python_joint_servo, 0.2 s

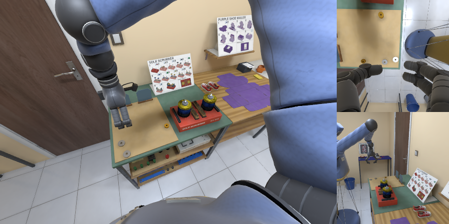R joints 125 11 -102 126 -66 24 19, 498 100 1058, 0 0 -100, -99 -13 0, 47, tips 0 -35 159, 15 34 160, -15 34 160. Torso joints 637. Head -12 47. Camera 134 -20 1452, 67 -14 -73, -21 -98 0
arm.servo_j([2.175, 0.197, -1.776, 2.200, -1.155, 0.423, 0.333])
arm.gripper.move(0.047)
arm.move_thumb(0.000, -0.035, 0.159)
arm.move_index(0.015, 0.034, 0.160)
arm.move_middle(-0.015, 0.034, 0.160)
torso.move(0.637)
head.move(-0.209, 0.819)

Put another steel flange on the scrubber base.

arm.servo_j([2.150, 0.111, -1.751, 2.176, -1.141, 0.402, 0.401])
arm.gripper.move(0.048)
arm.move_thumb(0.000, -0.036, 0.159)
arm.move_index(0.015, 0.035, 0.160)
arm.move_middle(-0.015, 0.035, 0.160)
